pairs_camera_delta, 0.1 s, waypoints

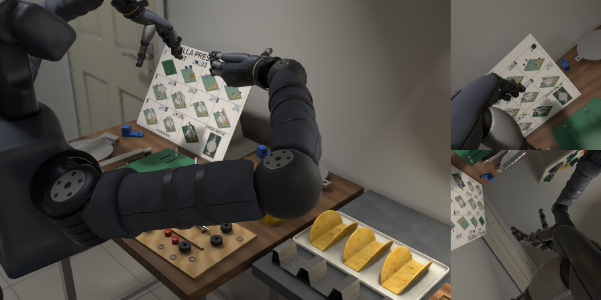R 40 -202 1115, 9 -55 83, -93 25 27, 96, tips 15 -12 123, 21 106 124, 4 106 125, -13 107 122, -28 104 102. L -169 -236 1278, 0 89 46, -79 28 -55, 96, tips 15 12 123, 21 -106 124, 4 -106 125, -13 -107 122, -28 -104 102. Base. Camera 699, 0 -89 -46

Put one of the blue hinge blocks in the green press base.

R: position x=+42 y=-12 z=+15 rotation rx=-6.6 ry=-4.3 rz=+45.3 thumb thumb_x=+0 thumb_y=+0 thumb_z=+0 ring ring_x=+0 ring_y=+0 ring_z=+0 | L: position x=+0 y=+0 z=+0
